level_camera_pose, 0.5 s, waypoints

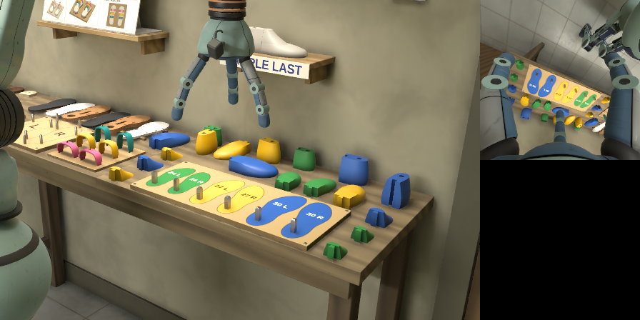R -17 257 921, 0 100 0, -77 0 63, 142, tips 0 -82 147, 71 41 147, -71 41 147. Base. Camera 552, 1 35 94, 100 -3 0
R496564480500600500423500563142t500500500i500500500m500500500 B500500500

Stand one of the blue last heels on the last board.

B514429517
